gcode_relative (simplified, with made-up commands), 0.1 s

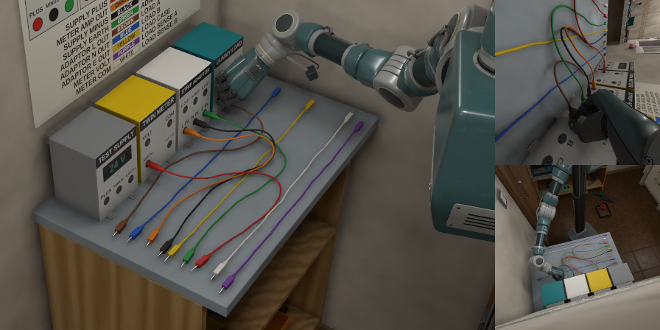R 518 -563 52, 64 -28 -72, 21 96 -19, 0, tips 22 43 122, 16 61 125, 7 45 62, -10 43 56, -22 41 51. Base. Camera 215 922 1104, 12 -76 -63, -98 -21 6

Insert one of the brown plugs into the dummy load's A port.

G4 P0
